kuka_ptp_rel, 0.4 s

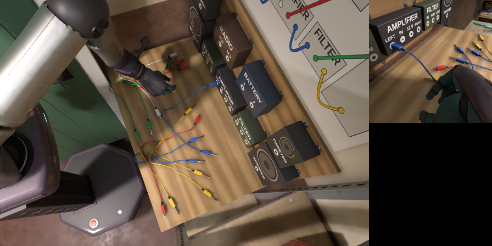R joints -21 68 19 100 75 -62 30, 545 164 81, 58 15 -80, 24 -97 0, 11, tips 15 29 124, 15 64 126, 6 44 73, -10 40 65, -21 39 59. Torso joints 840. Base. Camera 404 -234 892, 15 27 -95, 92 -38 4

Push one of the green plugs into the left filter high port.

PTP_REL {A1 -2.94, A2 1.19, A3 -0.88, A4 -1.85, A5 -10.75, A6 3.43, A7 -0.42}
GRIP(11.8)
SET_middle({middle_x 0.0, middle_y -0.1, middle_z 1.3})
SET_ring({ring_x 0.1, ring_y -0.1, ring_z 1.1})
